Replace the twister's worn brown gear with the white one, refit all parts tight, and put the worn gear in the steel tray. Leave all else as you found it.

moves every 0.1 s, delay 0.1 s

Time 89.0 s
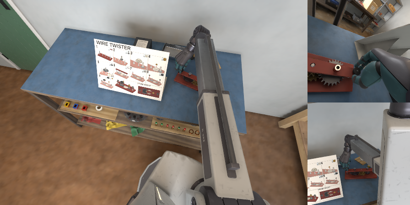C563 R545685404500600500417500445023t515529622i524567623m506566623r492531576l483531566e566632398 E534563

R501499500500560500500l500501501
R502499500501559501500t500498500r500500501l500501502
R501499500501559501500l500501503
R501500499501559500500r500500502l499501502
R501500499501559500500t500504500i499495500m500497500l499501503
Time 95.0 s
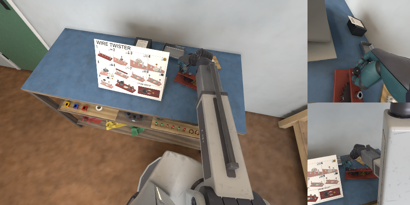C563 R546686404501600498464502593025t515528622i524568623m506568623r491531578l482532570e559631356 E534563

Rt500504500m500495500
Rt501502499i499500500m500499499
Rt502508497i499498499m500498498r500500498l501500499
R501500500500492500500t502514495i499495499m500495498r500499496l502499496
R501500500500472500500t502515495i500493499m500494498
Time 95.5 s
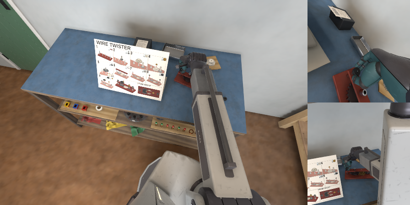C563 R545685404500600499484501599021t514529622i523566623m506564622r491531578l482532570e554631353 E534563

R501500500500454500500r500499496l502499496
R501500501500445500500t501514496i499492498m500494498r500499496l501499496
R501499501500442501500r500499496l501499496
R500499500499442501500r500499496l501499496
R501499500499441501500r500499496l501500496
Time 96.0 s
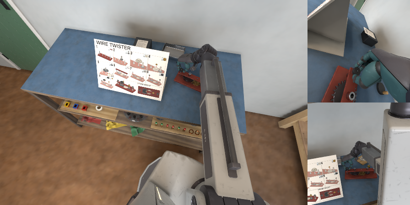C563 R545685404502600500418501557019t515531622i523565623m506563622r492529572l483531563e568631367 E534563

R501499500499442501500r500499496
R501500500499441501500t501510497i500495499m500496499r500500498
R501499499498442500500t500503500i500498500m500499500r500500501l500500501
R501499499498447500500t500499500i499500500m500501500r500501502l500500502
R501499500498469500500i500501500
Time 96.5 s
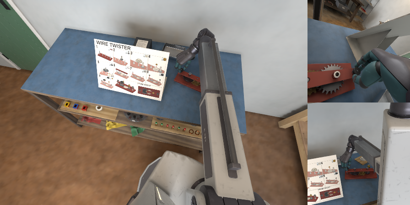C563 R545685404500600501412500452019t515531622i524566623m506564623r492529569l484530559e567631395 E534563

R501499500499494499500t500499500i500501500r500500501
R501500499499525499500t500499500i500501500m500501500
R501500499500548500500t500496500i500503500m500503500
R502500500500557500500m500504500
R501500500500559500500l500500501
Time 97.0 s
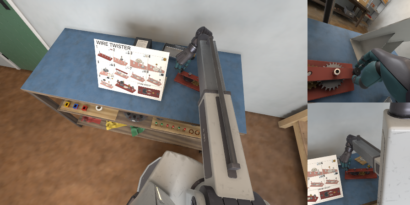C563 R545685404500600500408500460024t515528622i523568623m506567623r492529571l483530561e568631394 E534563

R501499499501559501500t500498500m500502500r500501503l499501505
R501499499501559501500
R501499499501560500500r500501503
R501500499501559500500t500503500i500499500m501498500r499502505l500502506
R501500499501557500500t500506500i500496500m501495500
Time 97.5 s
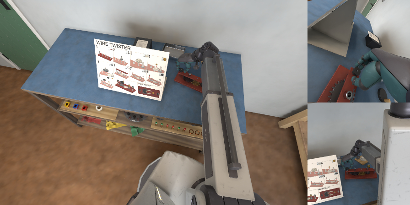C563 R545685404501600498423502564030t515525622i524570623m506570623r492530574l482531565e567631366 E534563

R501499500501552499500m500495500
R500498501502534499500t500505500i500495500m500495500l500500502
R500499501502510500500t500505500i500495500m500496500
R501500500501482500500t501502499i500497500m500499500
R502500500500460500500t502508497m500498499r500499498l500500499
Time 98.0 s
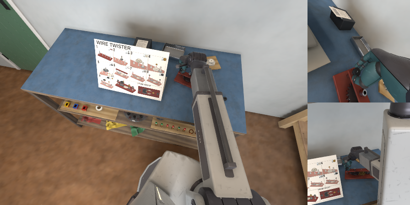C563 R545685404500600499483501599021t514529623i524565623m506564623r491532579l482532570e554631353 E534563

R501500500500448500500t502513495i499495498m499495497r500499496l501499497
R501500500500443500500t501516495i499492498m500492497l501499496
R501499501500441501500t501515495m500493497r500499496l502499496
R501499501500441502500i499492498m500492497r500499496l502500496
R501499500499441501500r500499496l501500496
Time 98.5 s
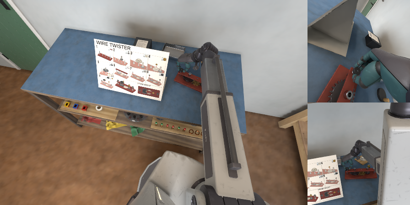C563 R545685404502600500411501545018t515531622i524565623m506564623r491531575l483531566e569631370 E534563

R501499500499442500500t500514496m500493498
R501499500499441500500t500506498i499497499m500497499r500500499l500499500
R501499500499443500500t501500500i500501500m500501500r500501502l500500502
R501499500498460500500t501499500
R501499500498482500500i500501500m500501500
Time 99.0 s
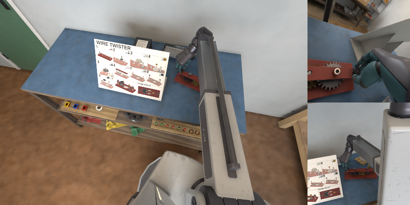C563 R545685404500600502419501442020t515530622i524566623m506564623r491530573l483531563e565631398 E534563

R501499499499513500500t499499500l500500501
R501499499499541500500t499498500i500502500m500502500
R502499499500555500500t500496499i500504500m500505499
R501500500500558500500i500503500m500504499
R501500500500559501500t500497500m500502500r500500501l500500501
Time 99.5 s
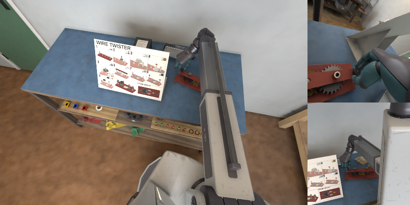C563 R545685404501600500404501472026t515527622i524568623m506568623r491531574l483531564e569631391 E534563

R501499500501559501500r500500502l500501503
R501499499501559500500m500501500r500500502
R501500499501559500500t500501500i500501500m500501500r500501502l499502505
R501500499501558500500t500505500i500497500m500497500l499501504
R501499499501555499500i500494500m500494500
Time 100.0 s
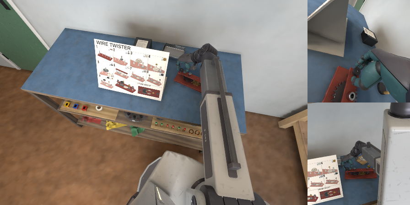C563 R545685404500600498432502574031t515525622i524570623m506570622r491531577l483532568e565631363 E534563

R500498500502541499500t500505500i500491500m500496500
R500498501502520500500t500504500i500496500m500496500
Rt500499500i500501500m500496500
hold
Rt501507498i499495499m500500499r500499499
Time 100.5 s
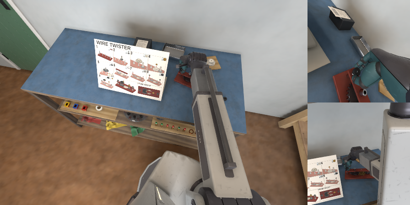C563 R545685404500600499485501599021t515528622i524565623m506564623r491532578l482532570e554630353 E534563

R501500500500488499500t501511497i499493499m500498499r500499496l501499496
R501500499500467499500t501508498i499495499m500499499l502499496
R501500500500452500500t501509498i499494499m500497499r500499496
R502500501500444501500t501509497i499493498m500495498r500499496l502500496
R502500501500442501500t501511496i499492498r500499496l501499496
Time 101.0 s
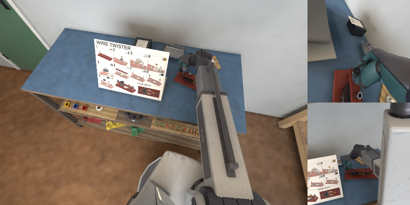C563 R545685404502600500445501584019t515530622i524564623m506564622r492531575l483531566e562631359 E534563

R501500500499442501500t501513496i499491498m500494498r500499496l501499496
R501499500499441501500t501514495r500499496l501499496
R501499500499440501500r500499496
R501499500499441501500t501508498i499495499m500496499r500500498l500500499
R501499500498442500500t500501500i500499500m500499500r500500502l500500502
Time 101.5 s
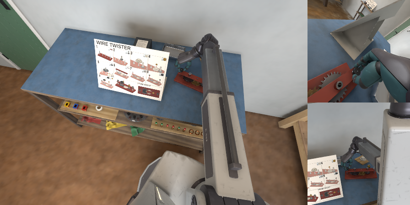C563 R545685404501600501401501489018t515531621i524564623m506564622r492529569l484530560e570631385 E534563

R501499500498450500500t500499500i500501500m500501500r500501502
R501499500499473500500
R502499500499501500500t500499500i500501500m500501500
R502500500499530500500m500501500
R501500500500550500500t500496500i500504500m500504500
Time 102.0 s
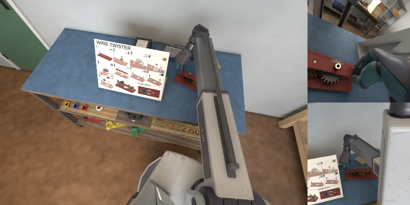C563 R545685404500600500426500433022t515529622i524566623m506565623r492530571l483530561e563631401 E534563

R501500499500558500500i500504499m500504499
R501499499500560500500
R501499500500560500500m500501500r500501503l499501504
R501499500501558501500i499501500r499500504l499501505
R501500499502558500500m500501501r499500504
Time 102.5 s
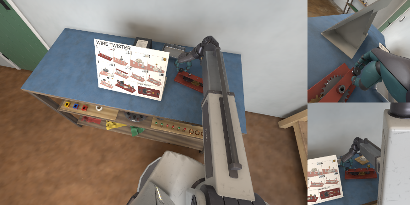C563 R545685404501600499405502530030t515525622i525570622m506570622r492530572l483530562e570631376 E534563

R501500499501558500500t500503500m500499500r499501504l500502506
R501499499501556500500t500505500i500497500m500496500r500501503l500502505
R500499500502549499500i500493500
R500499500502529499500t500504500i500491500m500496500
R500499501502505500500t500501500i500497500m500496500
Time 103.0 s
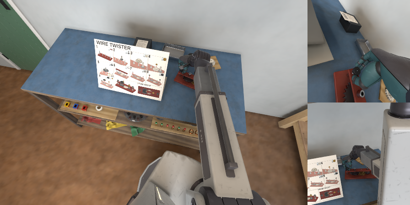C563 R546685404500600498476502597024t515529622i524568623m506567622r491531578l482532570e556631354 E534563

R501499500500477500500t500499500i500502500m500496500
R501500500500457500500t501503499i500498500m500501500
R501500501500447500500t501508498i499494499m500498499r500500497l500500499
R501499500500443501500t501514496i499491499m500495498r500499496l501499496
R501499500500441501500t501515495i499491498m500493497r500499496
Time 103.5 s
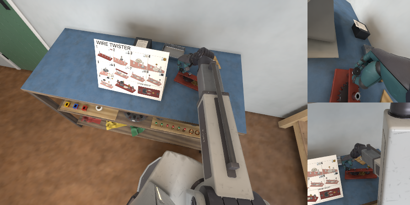C563 R545685404502600499435502576020t516530622i524565623m506565623r491531578l482532570e564631361 E534563

R501499501500441501500t500515495m500493497r500499496l502499496
R501499501499442501500i499491498m500492497r500499496l502500496
R501499500499442501500t500512496i499493498m500494498l501500498
R501499500499441500500t500504499i499497500m500498500r500500501l500500501
R501499500498444500500t501500500i500501500m500501500
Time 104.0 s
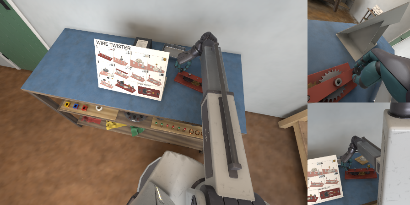C563 R545685404500600501403501477018t515531622i524564623m506564622r492530573l484531563e570631389 E534563

R501499500498463500500t500499500l499500502
R501499500499488500500i500501500m500501500
R501499500499519500500t500499500i500501500m500501500l500500501
R501500500499545500500t500497500i500503500m500503500
R501500500500556500500t500496500i500504500m500504500
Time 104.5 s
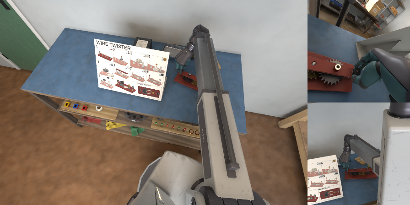C563 R545685404500600500420500440022t516529622i524566623m506566623r492530575l482531565e565631399 E534563

R501499499500559500500
R501499499500559500500i500503500r500501501l500501502
R501499500501558500500t499502500i499495500m500499500r500501503l500501505
R501499500502559500500t499506500i499492499m500495500
R501499499502556500500i500492499
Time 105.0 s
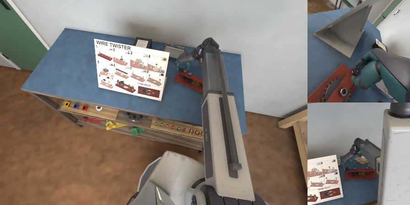C563 R545685404501600498409502542029t516525622i524569623m506570623r492531576l482532567e570631372 E534563

R501499499502537501500t500505500i500498500m500495500
R501499500502514501500t500499500m500495500
R501500501501503500500t501505498i499497499m500498499r500500499
R501500500t502511496i499494498m500497498r500499496l501500497
Rt502512496l501499496
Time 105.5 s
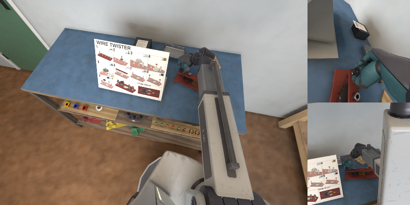C563 R545685404500600500444500583021t514529622i524564623m506564623r492531578l482532570e563631359 E534563

Ri499494499m500496499r500499496
Rr500499496l501499496
R501499500500489500500r500499496l501500496
R501500500499466500500t502510497r500499496l501500496
R501500501499449500500r500499496l501500496
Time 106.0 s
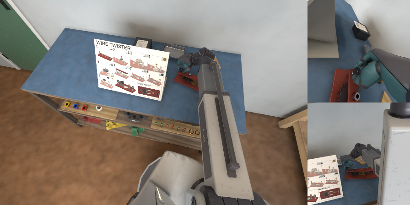C563 R545685404501600500433501575019t515531621i524564623m506564623r492530572l483531563e566631364 E534563

R502499501500442500500t501511497i499493499m500495498r500499496l501500496
R501499500500442501500t501513496i499492498r500499496
R501500500499442501500t500514496i498490498m500494498r500499496l500500498
R501500500499442500500t500508498i499495499m500497499r500500499
R501499500499442500500t500501500i500501500m500499500r500501501l500500501
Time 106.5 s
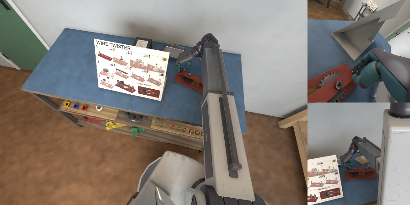C563 R545685404500600501401500487018t515531622i524564623m506564623r492528568l484531558e570631386 E534563

R502499500499453500500t501500500m500501500r500501502l500500502
R502500500499475499500t501499500i500502500m500501500
R502500499499504499500m500501500
R501500499499533500500t500498500i500501500m500501500
R501500500499552500500t500496500i500504500m500505500
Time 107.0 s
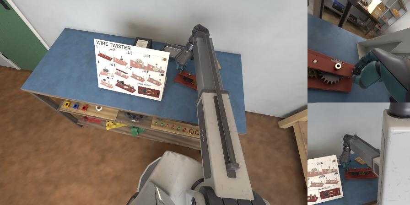C563 R545685404500600500425500434022t516529622i524566623m506566623r492529569l484531559e564631400 E534563

R502499500500558500500t500496500i500505500m500506500r500501503l500500505
R501499500501559500500r499501506l499501505
R501499499501560500500t499499500i500501500m500501500r499501507l499500504
R501499499501559501500r500501503l499500503
R501500499501559500500r500501503l500501506
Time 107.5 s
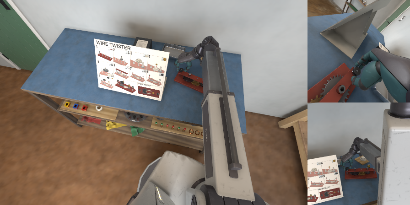C563 R545685404501600499405501531032t516525622i524571623m506572623r491530575l483531564e570631375 E534563

R500500499501558500500t500504500i500493500m500497500l500502506
R500499500502556500500t500505500i500491499m500494500
R500499500502547500500t500505500i500491499
R500498500502526500500t500505500i500498500m500494500
R501498500501502499500t500500499m500494500
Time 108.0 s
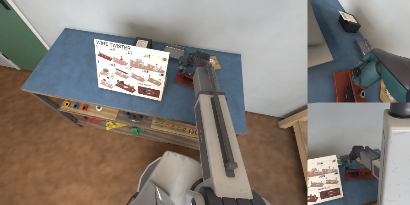C563 R545685404500600498477502597022t515529622i524564623m506566623r491531578l482532570e556631354 E534563

R502499500500475499500t501501500i499498500m500499500
R502500500500456500500t501507498i499495499m500497498r500500498
R501500500500446501500t501512496i498491498m500495497r500499496l501499497
R501499501500442501500t501516495i498489498m500492497l501499496
R501499501500441501500r500499496
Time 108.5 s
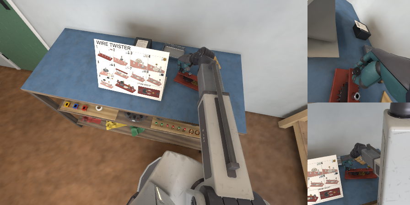C563 R545685404502600499434502575019t515530622i524564623m506564623r491531577l482532569e564631361 E534563

R502499500500441501500r500499496l501499496
R502500500499442501500m499493497r500499496l501500496
R502500501498441501500i499492498r500499496l501500496
R501499501498441500500r500499496l501500496
R501498501499446500500t503515495r500499496l501500496
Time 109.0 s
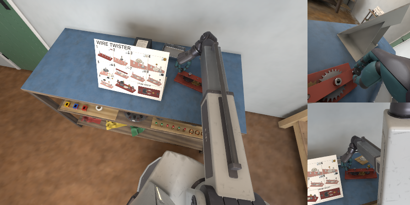C563 R545685404500600501403501474018t514530622i524563623m506563623r492529572l483531562e569631390 E534563

R501497500499466500500r500499496
R501495500r500499496l500500497
hold
R501499500499500500500t502510497i498494499m500496499r500500497
Rr500500497
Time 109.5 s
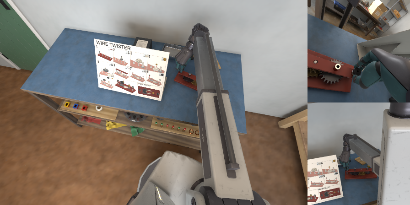C563 R545684404500600501429500430018t514530622i525563623m506563623r492528566l483531557e562630401 E534563

hold
R501499500r500501498
R501495500
R502489500500501500500
R506484500500507500500
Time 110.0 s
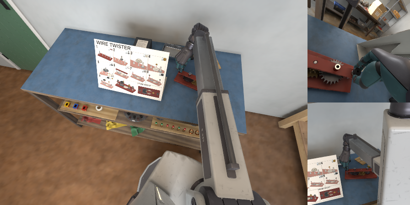C563 R545683404500600500429500430018t514530622i524563623m506564623r492528564l483531556e562629402 E534563

R510483499500514500500
R516489498500524500500
R522498498500532500500
R524504498500536501500t503512497m500495498r500500498
R524507498500537501500t503513496i499493499
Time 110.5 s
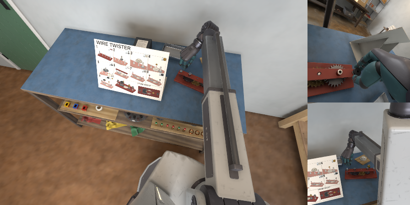C563 R552677404500600500409500458018t514530622i524563623m506563623r492529564l483531556e573624394 E534563

R524507498501538500500t503515495i499492498m500494497
R524507498501537500500
R524507498501537500500t502516495
R525507498500537500500t502515495i498491498
R525507498500538500500
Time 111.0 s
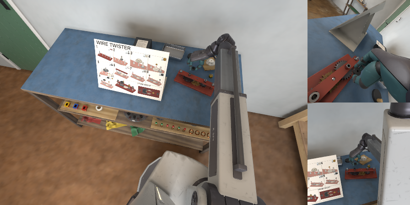C563 R564681403500600500404500526018t515530622i524563623m506563622r492529564l483531556e587628376 E534563

R524507498501537499500
R524507498501537499500
R524507498501538499500
R524507498501537499500
R524507498500537499500
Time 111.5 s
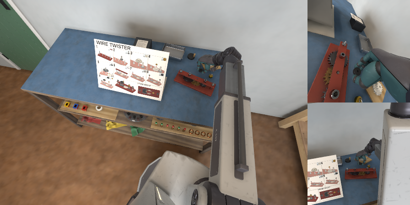C563 R577685403500600499444501583018t515530622i524563623m506563622r492529564l483531556e589631358 E534563

R524507498500537499500
R524507498501538499500
R524507498501538499500
R524507499500537499500
R524507499499537499500
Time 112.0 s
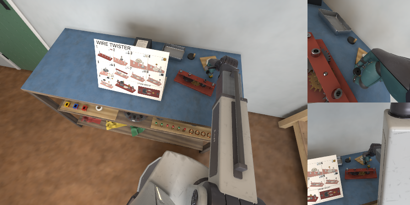C563 R589689402499600499512501599018t514530622i524563623m506563622r492529564l483531556e585634350 E534563

R524507498499538498500
R524508498500538498500
R523507499500537498500
R524507499499537499500
R524507499499538499500
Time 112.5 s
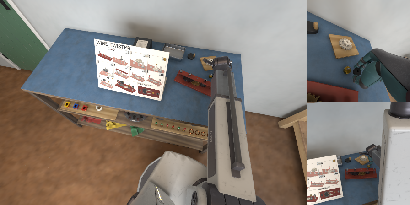C563 R602693401499600499573501568018t514530622i524563623m506563622r492528564l483531556e580637356 E534563

R524508499499538499500t501515495i499491498m500494498
R524508499499537499500
R522509499499534499500
R519510499499529499500
R512513499499519499500
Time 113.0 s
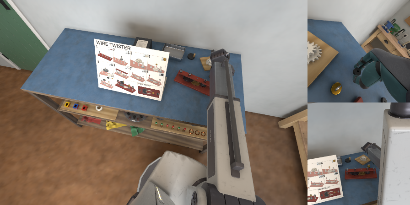C563 R614697400499600500600501506018t513530622i524562623m506564623r492529564l483531556e583641371 E534563

R506515499499508499500
R502510500t503511497i499494499m500495499
R501503500t503509498i499495499m500496499
hold
Rt503510497i498494499m500495498
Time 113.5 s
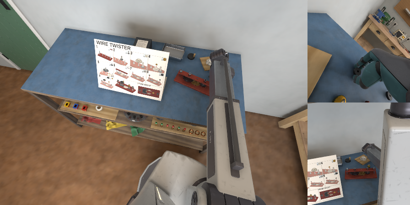C563 R617702400500600499599500489018t513530622i525562623m506564623r492529564l483531556e585646376 E534563

Rt502508498i499495499m500496499r500500499
Rt501503500i500498500m500499500
Rt500499500i501500500m500501500r499500500
Ri500501500r499500500
Rt500499500m500501500r500500499
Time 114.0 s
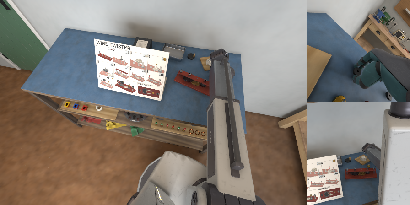C563 R617702400500600499599500489019t513530622i525563623m506565623r492528564l483531556e585645376 E534563

Rt500498500i499501500m500501500r500500499
R501499500t500496500i500503500m500504500
R501489500t501492500i500510500m500508500r500500503l500499504
R500480500t501498500i499503500m500502500r500500505l500499505
R497484499500498500500t501498500i499503499m500502499r499502509l499501507
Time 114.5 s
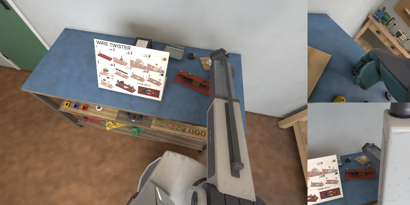C563 R617700400500600499599500489028t513526622i525568624m506569623r492528565l483531557e585644376 E534563

R492494499500494500500t501496500i499503499m500503499l500501505
R478492497500484500500t501494500i500506500m500506500r500501505l500502509
R464485494500473500500r500501505
R458482491500469501500r500501503l500501502
R455481491500467501500r500501502l500501502
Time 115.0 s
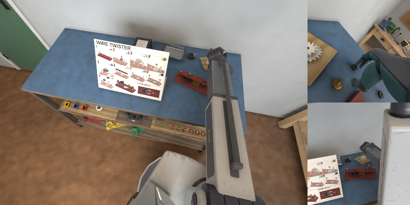C563 R608693399501600499599499513041t515519622i524575623m506575623r492530576l483532568e577638368 E534563

R455482492500467500500l500501502
R456484493500467500500l500500503
R455488493500467501500
R455493492500467502500
R462497493501472501500t500501500
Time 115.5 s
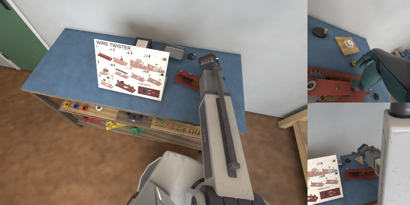C563 R583684394502600498573500568042t515518622i524576623m506576623r492531578l482532570e563629349 E534563

R471498495501478501500
R485499498500488501500
R496500500500496501500
hold
hold
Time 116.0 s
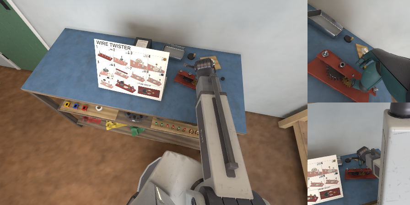C563 R569682392502600499547500588042t515519622i524576623m506576623r492531578l482532570e558628341 E534563

hold
hold
R501507500
R501514500500500501500
R501515500
